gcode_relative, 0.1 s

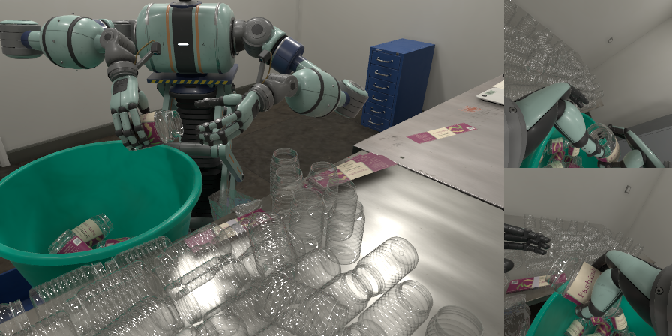R 584 28 967, 5 32 -95, 100 4 6, 55, tips 15 10 124, 21 80 125, 4 80 125, -13 81 122. L 576 152 1013, 22 -97 -9, -95 -23 21, 88, tips 15 4 125, 21 -98 125, 4 -100 126, -13 -98 122. Camera 1375 352 1353, -86 -10 -50, -11 99 -2

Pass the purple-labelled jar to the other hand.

T1 G91 G1 X-6.0 Y-17.1 Z-7.0 A-3.5 B1.3 C-1.3 S40.3
T2 G91 G1 X-3.4 Y13.4 Z1.6 A3.6 B0.9 C0.2 S96.0
T2 M100 (thumb) 0.5 1.3 -0.5
T2 M100 (index) 0.0 -2.9 -1.0
T2 M100 (ring) 0.0 -1.4 -0.5
